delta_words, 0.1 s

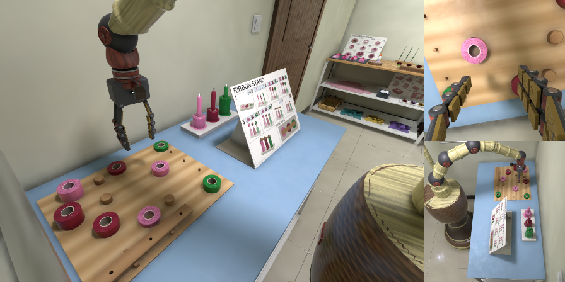R -204 339 511, 1 100 0, -76 1 -65, 70. Base. Camera 1262, 3 55 83, 100 -5 0

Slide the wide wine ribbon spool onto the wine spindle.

R left 32 down 11 near 47 ccw 1 tipleft 1 B500500500
